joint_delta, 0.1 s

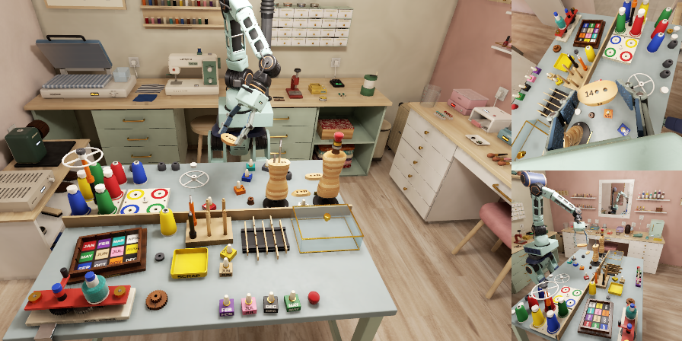R joints 34 12 53 120 -60 56 -72, 502 -54 1143, 37 -51 -78, -81 -58 0, 86. Torso joints 420. Base. Camera 1508 -73 1683, -82 9 -57, 9 100 3

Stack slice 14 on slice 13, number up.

R514464524502525448411494
